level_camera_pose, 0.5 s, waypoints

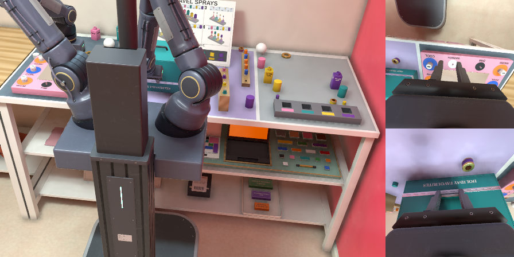R -130 901 1503, 7 77 63, -99 0 10, 44. L -430 822 1428, 0 100 0, -100 0 8, 32. Base. Camera 1749, 3 61 80, 100 -5 0
R467725626507577563401500510044 L392706607500600500400500508032 B500500500

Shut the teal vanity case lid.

R467724625505577563400499509058 L393706607500600501400500508032 B500500499
